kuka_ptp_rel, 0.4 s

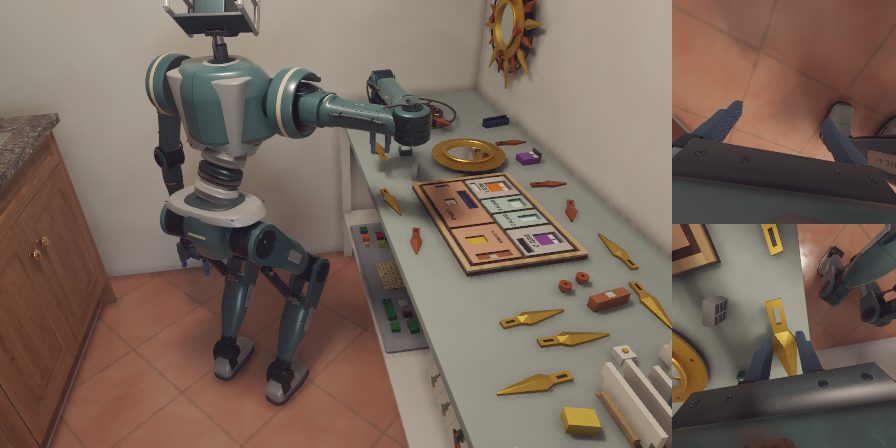R joints 89 97 -86 138 -88 91 4, 270 -355 885, 0 1 -100, -61 80 1, 33. L joints 9 28 -108 31 -143 2 -111, 96 375 295, -1 1 -100, 0 -100 -1, 110. Torso joints 307. Base. Camera -993 -903 1532, 72 41 -56, 47 -88 -4

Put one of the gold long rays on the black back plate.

R: PTP_REL {A1 0.58, A2 -17.62, A3 1.85, A4 -11.48, A5 0.75, A6 2.37, A7 -15.34}
R: GRIP(22.6)
L: PTP_REL {A1 0.06, A2 -0.33, A3 -0.64, A4 -0.58, A5 0.39, A6 -0.34, A7 0.22}
